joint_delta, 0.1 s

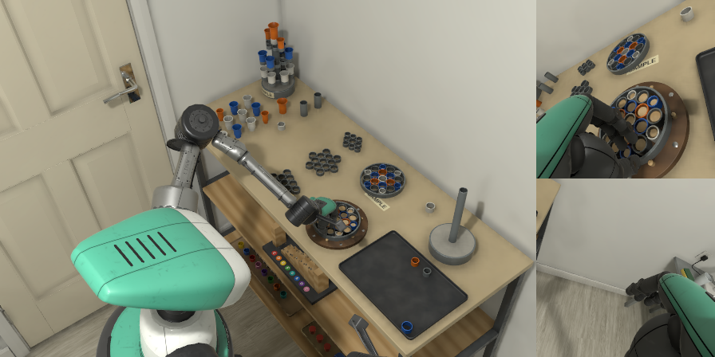R joints 77 68 -42 129 70 -95 52, 454 -229 262, 0 0 -100, 100 0 0, 96, tips 15 -12 123, 21 106 124, 4 106 125, -13 107 122, -28 104 102. L joints -29 120 14 125 50 -67 116, 467 372 68, 4 7 -100, -68 -73 -8, 12, tips 15 -34 124, 23 -60 126, 6 -61 126, -10 -41 59, -22 -40 53. Torso joints 220. Base. Camera 154 -680 1395, 11 69 -71, 97 -23 -8

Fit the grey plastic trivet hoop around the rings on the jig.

L516497498503511495488499t500500500i500501500m501500499r500501505l501501504 B500500500
